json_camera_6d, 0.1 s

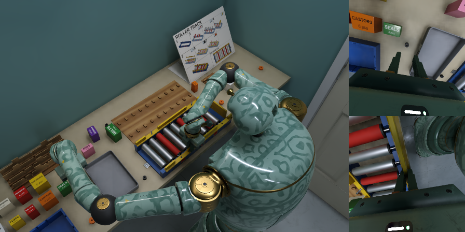R 74 145 1378, -1 62 79, 68 58 -44, 7. L -404 259 1262, -2 62 78, 73 -53 44, 32. Base. Camera 2134, 1 -62 -79
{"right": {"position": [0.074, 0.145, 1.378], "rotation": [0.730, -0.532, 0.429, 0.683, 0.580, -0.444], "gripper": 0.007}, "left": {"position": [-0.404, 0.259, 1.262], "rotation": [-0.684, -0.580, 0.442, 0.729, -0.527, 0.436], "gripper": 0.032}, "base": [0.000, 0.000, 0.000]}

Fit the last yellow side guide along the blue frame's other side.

{"right": {"position": [0.072, 0.143, 1.379], "rotation": [0.730, -0.534, 0.427, 0.683, 0.579, -0.445], "gripper": 0.000}, "left": {"position": [-0.404, 0.259, 1.262], "rotation": [-0.684, -0.581, 0.442, 0.729, -0.527, 0.436], "gripper": 0.032}, "base": [0.000, 0.000, 0.000]}
